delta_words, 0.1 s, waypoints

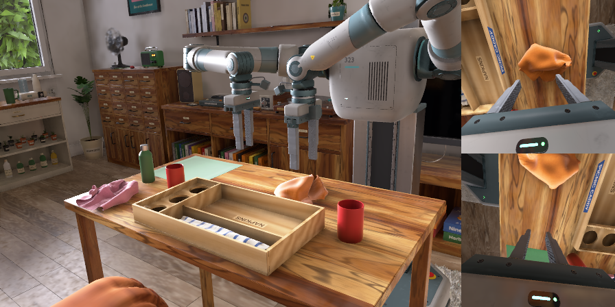R 26 328 1226, 0 100 0, -65 0 -76, 40. L 188 338 1048, 0 100 0, 64 0 77, 94. Base. Camera 460, -2 28 96, 100 6 0

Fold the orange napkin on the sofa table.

R right 0 ccw 1 L down 10 near 5 tipaway 0 close 6 B500499500
